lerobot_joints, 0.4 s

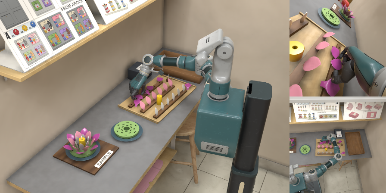R joints 54 71 -60 68 118 -70 -82, 521 -434 18, 5 -1 -100, 40 92 1, 29, tips 16 16 107, 16 77 107, 6 44 75, -10 40 66, -21 39 59. Torso joints 650. Base. Camera -10 1113 1125, 25 -79 -56, -95 -30 0
{"j1.pos": 54.0, "j2.pos": 71.1, "j3.pos": -60.0, "j4.pos": 68.1, "j5.pos": 118.3, "j6.pos": -70.1, "j7.pos": -82.2, "grip.pos": 30, "thumb_x.pos": 15.9, "thumb_y.pos": 16.5, "thumb_z.pos": 106.8, "index_x.pos": 16.0, "index_y.pos": 77.4, "index_z.pos": 107.4, "middle_x.pos": 6.2, "middle_y.pos": 43.6, "middle_z.pos": 74.7, "ring_x.pos": -9.7, "ring_y.pos": 40.1, "ring_z.pos": 65.9, "little_x.pos": -20.9, "little_y.pos": 38.7, "little_z.pos": 59.4, "t1.pos": 649.6, "forward.pos": 0.0, "left.pos": 0.0, "turn_left.pos": 0.0}

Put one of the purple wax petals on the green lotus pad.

{"j1.pos": 54.0, "j2.pos": 71.1, "j3.pos": -60.0, "j4.pos": 68.1, "j5.pos": 118.3, "j6.pos": -70.1, "j7.pos": -82.2, "grip.pos": 19, "thumb_x.pos": 17.0, "thumb_y.pos": 23.1, "thumb_z.pos": 106.6, "index_x.pos": 16.7, "index_y.pos": 68.7, "index_z.pos": 107.4, "middle_x.pos": 6.2, "middle_y.pos": 43.6, "middle_z.pos": 75.0, "ring_x.pos": -9.7, "ring_y.pos": 40.2, "ring_z.pos": 65.6, "little_x.pos": -20.7, "little_y.pos": 38.7, "little_z.pos": 59.4, "t1.pos": 649.6, "forward.pos": -0.1, "left.pos": -0.1, "turn_left.pos": 0.0}
